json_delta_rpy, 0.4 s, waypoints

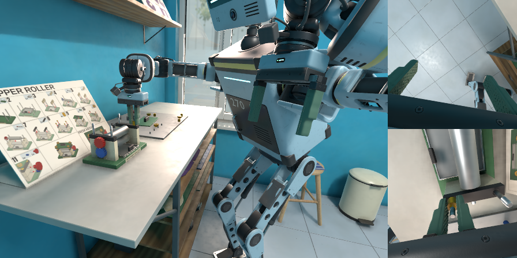R 532 -166 122, 0 0 -100, 78 -63 0, 15. L 350 394 267, 19 8 -98, 1 -100 -8, 110. Base. Camera 643 670 370, -39 -86 -32, -91 40 4

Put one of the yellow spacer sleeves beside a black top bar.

{"right": {"position": {"x": 0.1, "y": 0.0, "z": -1.6}, "rotation": {"roll": 0.0, "pitch": 0.1, "yaw": 0.0}, "grip": 0.27}, "left": {"position": {"x": 0.1, "y": -0.6, "z": -0.1}}, "base": {"forward": -0.2, "left": 0.4, "turn_left": 0.0}}
